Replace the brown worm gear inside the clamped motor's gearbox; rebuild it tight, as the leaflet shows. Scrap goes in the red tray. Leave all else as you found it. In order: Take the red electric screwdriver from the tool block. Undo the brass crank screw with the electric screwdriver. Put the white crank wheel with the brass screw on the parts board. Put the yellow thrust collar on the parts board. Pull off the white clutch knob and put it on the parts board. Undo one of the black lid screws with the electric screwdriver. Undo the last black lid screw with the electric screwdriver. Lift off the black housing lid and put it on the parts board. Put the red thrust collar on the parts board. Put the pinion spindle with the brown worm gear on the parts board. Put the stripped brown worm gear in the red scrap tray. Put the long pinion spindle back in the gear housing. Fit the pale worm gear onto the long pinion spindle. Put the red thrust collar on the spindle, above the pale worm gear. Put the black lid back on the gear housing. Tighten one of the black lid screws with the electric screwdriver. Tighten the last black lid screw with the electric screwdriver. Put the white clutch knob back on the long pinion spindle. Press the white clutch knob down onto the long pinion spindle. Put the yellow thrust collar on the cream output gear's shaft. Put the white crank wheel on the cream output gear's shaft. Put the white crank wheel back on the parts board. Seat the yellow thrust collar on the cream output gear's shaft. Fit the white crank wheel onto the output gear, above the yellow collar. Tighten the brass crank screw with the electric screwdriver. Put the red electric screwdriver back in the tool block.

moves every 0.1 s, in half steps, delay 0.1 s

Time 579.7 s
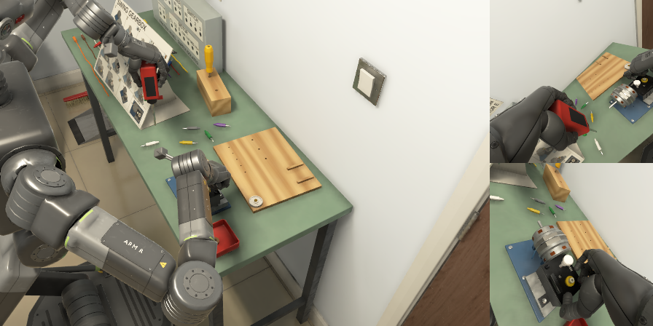C546 R485731442494600498549505587030t516516607i516578607m506543574r490540566l478539560e485686343 L445677491500600500406500465035t506480623i522431625m505429626r487429622l473433609e378638548

R498472500e508480500
R500454498e509478502
R510446498500502498500e511476502
R543456500501506496500e507480503
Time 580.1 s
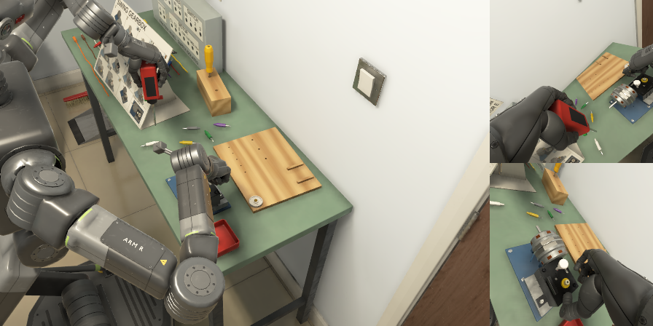C546 R485725442494600498549504587030t516516607i516578607m506543574r490540566l478539560e486683343 L445677491500600500406500465035t506480623i522431625m505429626r487429622l473433609e378638548

R578474504501508494500
R600494503501510494500
R602512503501508496500
R596536502501506496500
